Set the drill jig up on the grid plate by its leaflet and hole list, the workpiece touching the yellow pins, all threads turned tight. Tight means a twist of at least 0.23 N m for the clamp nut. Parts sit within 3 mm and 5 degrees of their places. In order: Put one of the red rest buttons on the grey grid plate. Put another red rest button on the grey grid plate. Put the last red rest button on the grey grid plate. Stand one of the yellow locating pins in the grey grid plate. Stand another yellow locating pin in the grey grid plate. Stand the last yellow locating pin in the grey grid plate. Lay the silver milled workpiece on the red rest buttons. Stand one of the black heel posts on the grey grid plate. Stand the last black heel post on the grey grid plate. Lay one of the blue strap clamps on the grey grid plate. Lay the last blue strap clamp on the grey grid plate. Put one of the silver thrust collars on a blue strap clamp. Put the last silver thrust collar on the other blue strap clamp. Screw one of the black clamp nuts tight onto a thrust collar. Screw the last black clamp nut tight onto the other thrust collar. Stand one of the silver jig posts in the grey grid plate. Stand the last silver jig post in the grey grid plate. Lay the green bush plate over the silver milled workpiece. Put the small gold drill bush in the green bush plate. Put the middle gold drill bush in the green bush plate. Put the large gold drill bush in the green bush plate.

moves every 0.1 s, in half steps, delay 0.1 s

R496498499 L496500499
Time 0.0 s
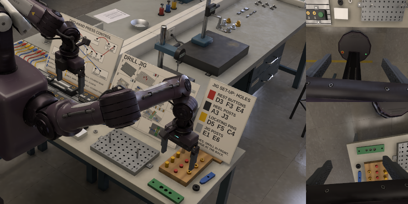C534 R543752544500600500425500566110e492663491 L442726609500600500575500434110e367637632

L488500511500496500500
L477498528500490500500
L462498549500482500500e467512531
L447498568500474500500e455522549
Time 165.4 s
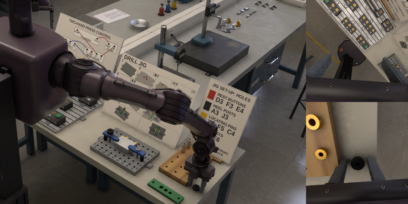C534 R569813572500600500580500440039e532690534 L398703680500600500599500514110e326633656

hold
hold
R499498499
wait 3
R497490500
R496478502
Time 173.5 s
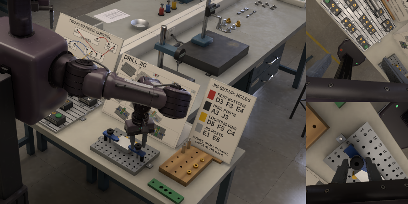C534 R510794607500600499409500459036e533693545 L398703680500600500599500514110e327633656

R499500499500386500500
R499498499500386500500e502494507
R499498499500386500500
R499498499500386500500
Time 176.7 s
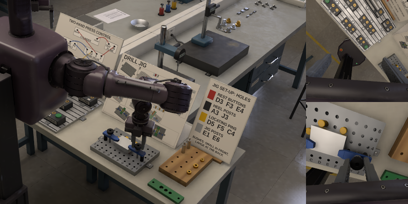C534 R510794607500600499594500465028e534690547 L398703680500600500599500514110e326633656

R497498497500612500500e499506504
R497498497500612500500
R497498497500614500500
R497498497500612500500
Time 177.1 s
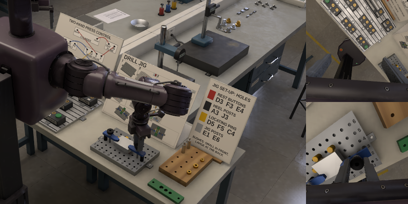C534 R510794607500600500523500403028e534692545 L398703680500600500599500514110e326633656

R499498499500612500500e501500501
R499498499500614500500
R499498499500614500500
R499498499501612499500
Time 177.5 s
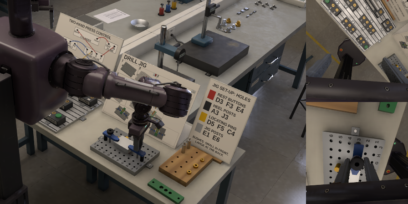C534 R510794607500600499450499414028e533692545 L398703680500600500599500514110e326633656

R499498499501612499500
R499498499500612500500e500504503
R499498499500614500500
R499498499501614499500
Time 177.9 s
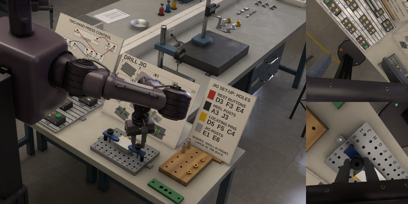C534 R510794607500600499402500482028e533694544 L398703680500600500599500514110e326633656

R499498499501612499500
R499498499500604500500e500502503
R499498499500566500500
hold
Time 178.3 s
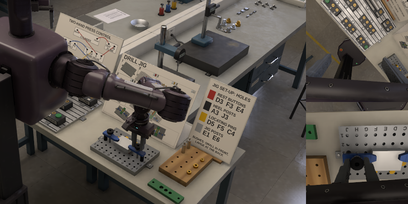C534 R510794607500600499425500566028e533695544 L398703680500600500599500514110e326633656

hold
hold
R499498499500500500510
R499498499500500500508
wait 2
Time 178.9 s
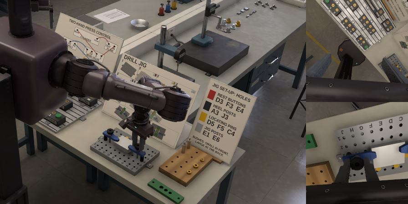C534 R510794607500600499428500570028e533695544 L398703680500600500599500514110e326633656

hold
hold
R499500499500474500500
R499500499500428500500
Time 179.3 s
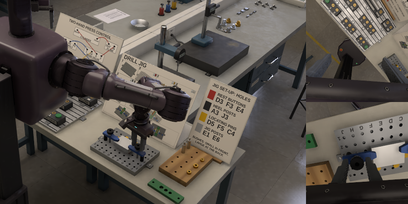C534 R510794607500600499426500567036e533695544 L398703680500600500599500514110e326633656

R499498499500398500500
R497498497500388500500e502492510
R497498497500388500500
R497498500500388500500
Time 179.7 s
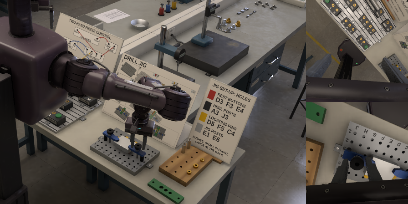C534 R510794607500600499400500497036e533693545 L398703680500600500599500514110e326633656

R499500499500386500500
R500500497500386500500
R500498497500388500500e502492507
R499498499500388500500
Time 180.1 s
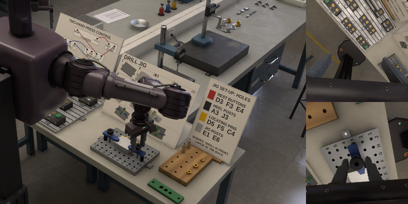C534 R510794607500600499438499422036e533692545 L398703680500600500599500514110e327633656

R497498500500388500500
R499498499500388500500
R499498499500388500500e503488508
R499500499500386500500
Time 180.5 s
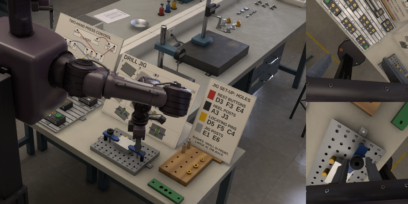C534 R510794607500600499509499400036e534692546 L398703680500600500599500514110e326633656

R499498499500386500500
R499498499500388500500
R499500499500388500500
R499500499500388500500
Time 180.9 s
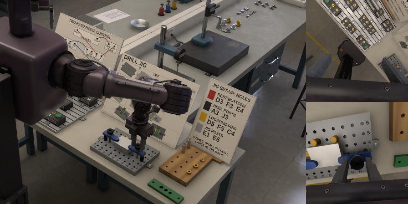C534 R510794607500600499582499443036e534690547 L398703680500600500599500514110e326633656

R499498499500386500500e502492507
R499498499500386500500
R499498499500388500500
R499498499499388501500e502490510
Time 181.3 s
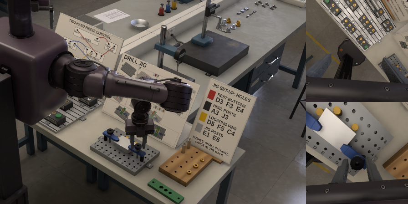C534 R510794607501600500597500526036e534689547 L398703680500600500599500514110e327633656

R499498499499388501500
R499500499500388500500
R499500499500414500482
R500498497500458500500
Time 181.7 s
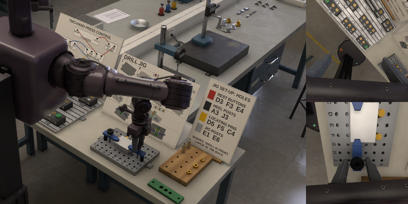C534 R510794607500600499535501594036e534687549 L398703680500600500599500514110e326633656

hold
hold
hold
hold
